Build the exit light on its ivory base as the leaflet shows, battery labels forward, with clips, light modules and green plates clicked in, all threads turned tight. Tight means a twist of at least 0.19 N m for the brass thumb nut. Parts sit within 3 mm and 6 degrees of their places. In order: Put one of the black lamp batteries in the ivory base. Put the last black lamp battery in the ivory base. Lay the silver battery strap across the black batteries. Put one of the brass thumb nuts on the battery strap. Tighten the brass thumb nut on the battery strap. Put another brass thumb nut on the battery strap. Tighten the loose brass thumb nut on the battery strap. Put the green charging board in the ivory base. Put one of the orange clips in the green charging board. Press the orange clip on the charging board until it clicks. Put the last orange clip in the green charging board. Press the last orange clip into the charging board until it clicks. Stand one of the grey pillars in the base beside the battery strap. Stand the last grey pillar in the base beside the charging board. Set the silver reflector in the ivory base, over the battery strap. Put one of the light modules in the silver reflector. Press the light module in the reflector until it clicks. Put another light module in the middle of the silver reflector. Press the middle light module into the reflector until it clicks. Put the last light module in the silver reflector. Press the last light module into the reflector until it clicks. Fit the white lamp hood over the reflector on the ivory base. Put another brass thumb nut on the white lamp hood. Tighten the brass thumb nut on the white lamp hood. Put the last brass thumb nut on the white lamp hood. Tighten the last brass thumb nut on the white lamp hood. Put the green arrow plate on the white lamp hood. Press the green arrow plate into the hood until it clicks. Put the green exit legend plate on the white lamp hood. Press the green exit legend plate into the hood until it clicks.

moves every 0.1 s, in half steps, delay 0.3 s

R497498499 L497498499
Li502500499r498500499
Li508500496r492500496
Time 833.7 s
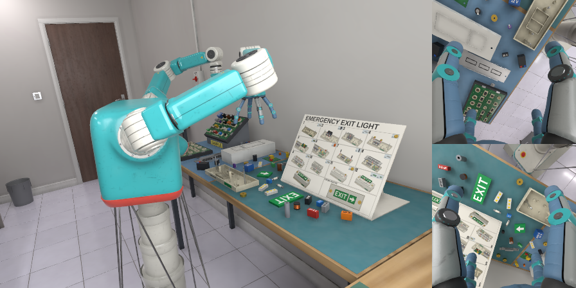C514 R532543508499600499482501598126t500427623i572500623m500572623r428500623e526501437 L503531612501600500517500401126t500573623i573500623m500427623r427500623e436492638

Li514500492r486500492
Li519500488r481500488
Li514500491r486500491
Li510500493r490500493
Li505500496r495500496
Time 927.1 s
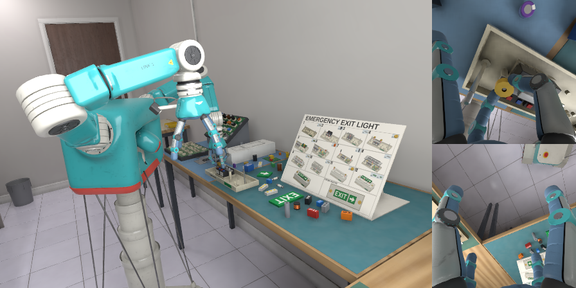C514 R485542423500600500569500572126t500427623i572500623m500572623r428500623e424505387 L495604582500600500599500512019t500516623i586500617m500484623r409500613e479501633

L497496495500538500500
L497496495498540501500e502498495
L498496496497536499500m500526484r503500502
L498496496499522498500i499500500m500525484r504500502
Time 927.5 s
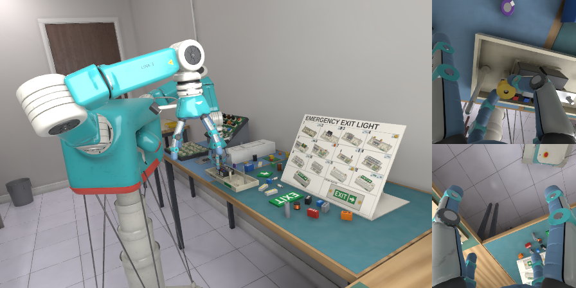C514 R485542423500600500569500572126t500427623i572500623m500572623r428500623e424505387 L495604583500600501599500488017t500515622i586500617m500485622r415500617e479501633

L496496497500510500500
hold
L498496496m500523485r502500501
Lt500492496m500514491r503500501
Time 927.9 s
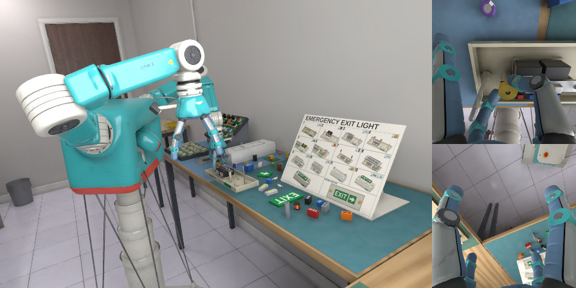C514 R485542423500600500569500572126t500427623i572500623m500572623r428500623e424504387 L495605582500600500595500468016t500515622i584500618m500485622r419500620e479501633

L501496497500502500500
L499498498500512500500m500515490r502500501
L497498499500520500500t500491495m500516489r502500501
L497498499498524501500m500517489
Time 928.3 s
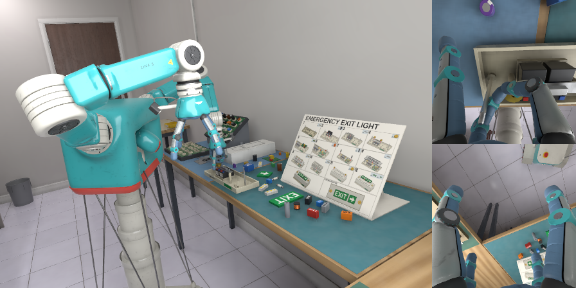C514 R485542423500600500569500572126t500427623i572500623m500572623r428500623e424504387 L495604582500600500594500467000t500504617i581500620m500496617r423500621e479501633

L498500501498522501500t500490495m500518489
L500498500500496500500m500518488
Lt500490494m500519487
L502498499498498501500t500489493m500520486
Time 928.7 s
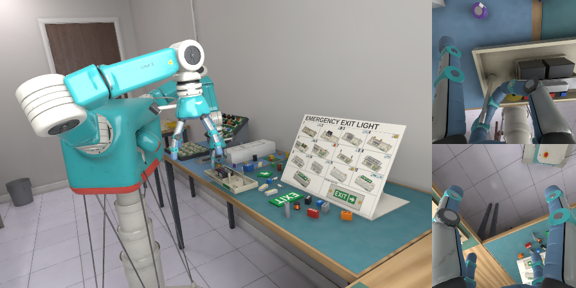C514 R485542423500600500569500572126t500427623i572500623m500572623r428500623e424504387 L495604582501600500590500457000t500503618i581500620m500495618r425500622e479501633

hold
hold
L500498500t500490493i506500496m500519487r499500499
L500498500500500500500t500499498i505500497m500509494r493500496
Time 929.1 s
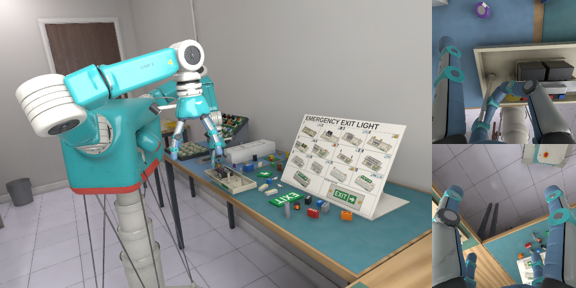C514 R485542423500600500569500572126t500427623i572500623m500572623r428500623e424504387 L495604582501600501592499461000t500503619i581500620m500495619r425500622e479501633

Lt500512502i510500493m500492501r486500492
L500494500500500500500t500519504i514500489m500482504r486500491
L500482500t500520505i511500491m500480504r489500492
L498472501t500517505i508500493m500481504r492500494
L498478501t500505501m500486502
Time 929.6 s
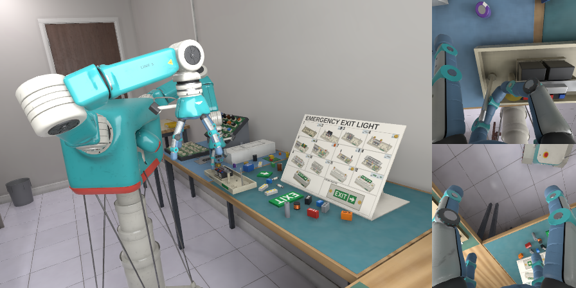C514 R485542423500600500569500572126t500427623i572500623m500572623r428500623e424504387 L494604582501600501592499461000t500505618i585500618m500495619r419500619e479501633

hold
Lr498500499
Lt500499500m500502500r498500499
L497498499m500506500r498500499
